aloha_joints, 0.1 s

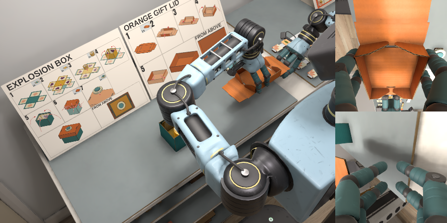R joints 72 79 -96 90 -39 68 -103, 416 -301 906, -3 77 -64, 2 -64 -77, 12, tips 18 -13 130, 19 15 131, -19 15 131, -19 -14 131. L joints 86 0 -84 84 -94 83 86, 410 -136 994, 1 -20 -98, 100 3 1, 94, tips 19 56 134, 19 -54 134, -19 -52 133, -19 55 134. Torso joints 714. Base. Camera -110 489 1870, 53 -29 -80, -57 -82 -8
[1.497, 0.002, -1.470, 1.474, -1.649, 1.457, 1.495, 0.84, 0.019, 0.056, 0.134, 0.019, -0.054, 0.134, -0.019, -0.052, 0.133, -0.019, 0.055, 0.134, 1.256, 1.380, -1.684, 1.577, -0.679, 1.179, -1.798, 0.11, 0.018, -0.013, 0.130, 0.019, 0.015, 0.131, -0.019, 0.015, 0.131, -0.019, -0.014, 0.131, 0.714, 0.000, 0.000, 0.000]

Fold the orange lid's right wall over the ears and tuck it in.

[1.428, -0.006, -1.535, 1.455, -1.708, 1.376, 1.483, 0.71, 0.019, 0.046, 0.135, 0.019, -0.036, 0.136, -0.019, -0.031, 0.134, -0.019, 0.034, 0.136, 1.241, 1.357, -1.688, 1.629, -0.701, 1.114, -1.764, 0.14, 0.018, -0.016, 0.131, 0.019, 0.016, 0.131, -0.019, 0.015, 0.131, -0.019, -0.015, 0.131, 0.715, 0.000, 0.000, 0.000]
